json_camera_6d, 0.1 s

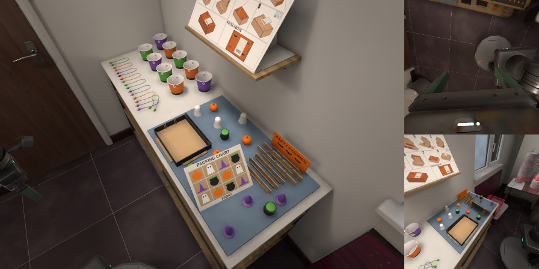R -540 157 693, 4 63 78, 74 50 -45, 110. Base. Camera 883, -4 -63 -78
{"arm": {"position": [-0.540, 0.157, 0.693], "rotation": [0.671, -0.594, 0.444, 0.740, 0.501, -0.450], "gripper": 0.110}, "base": [0.000, 0.000, 0.000]}

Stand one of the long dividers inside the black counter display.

{"arm": {"position": [-0.533, 0.156, 0.691], "rotation": [0.671, -0.594, 0.444, 0.740, 0.501, -0.449], "gripper": 0.110}, "base": [0.000, 0.000, 0.000]}
